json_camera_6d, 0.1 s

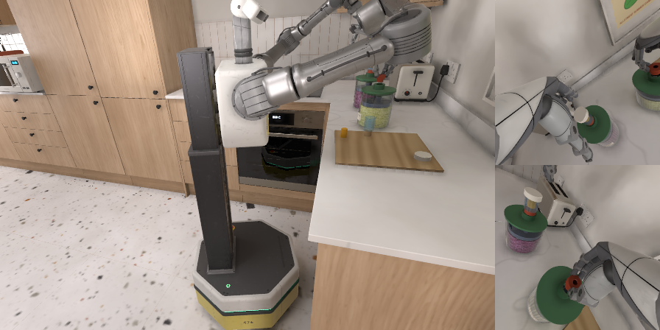R 529 -362 1028, 6 88 47, 95 -19 23, 24, tips 15 29 134, 27 69 135, 7 70 135, -11 47 60. L 546 -561 1201, 6 88 47, -95 -10 30, 104, tips 9 10 133, 25 -112 135, 6 -113 135, -11 -113 131. Base. Camera 1311, -6 -88 -47
{"right": {"position": [0.529, -0.362, 1.028], "rotation": [-0.295, -0.437, 0.849, 0.954, -0.188, 0.235], "gripper": 0.024, "thumb": [0.015, 0.029, 0.134], "index": [0.027, 0.069, 0.135], "middle": [0.007, 0.070, 0.135], "ring": [-0.011, 0.047, 0.060]}, "left": {"position": [0.546, -0.561, 1.201], "rotation": [-0.314, 0.463, -0.829, -0.948, -0.101, 0.303], "gripper": 0.104, "thumb": [0.009, 0.010, 0.133], "index": [0.025, -0.112, 0.135], "middle": [0.006, -0.113, 0.135], "ring": [-0.011, -0.113, 0.131]}, "base": [0.000, 0.000, 0.000]}

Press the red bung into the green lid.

{"right": {"position": [0.529, -0.361, 1.026], "rotation": [-0.295, -0.437, 0.849, 0.954, -0.188, 0.235], "gripper": 0.010, "thumb": [0.018, 0.059, 0.123], "index": [0.024, 0.054, 0.130], "middle": [0.006, 0.055, 0.129], "ring": [-0.011, 0.046, 0.061]}, "left": {"position": [0.546, -0.561, 1.201], "rotation": [-0.315, 0.463, -0.828, -0.948, -0.101, 0.303], "gripper": 0.104, "thumb": [0.009, 0.010, 0.133], "index": [0.025, -0.112, 0.135], "middle": [0.006, -0.113, 0.135], "ring": [-0.011, -0.113, 0.131]}, "base": [0.000, 0.000, 0.000]}
